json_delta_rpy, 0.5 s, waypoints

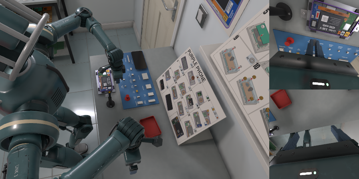R 358 -320 281, 0 0 -100, 0 -100 0, 110. L 398 175 62, 1 1 -100, 2 100 1, 8. Base. Camera 302 -531 1004, 16 55 -82, 97 -22 4

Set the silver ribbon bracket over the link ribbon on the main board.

{"right": {"position": {"x": 0.0, "y": 0.0, "z": 0.1}}, "left": {"position": {"x": -80.5, "y": 74.7, "z": -10.0}, "rotation": {"roll": -0.3, "pitch": 0.8, "yaw": -0.1}}, "base": {"forward": -0.2, "left": 0.1, "turn_left": 0.0}}
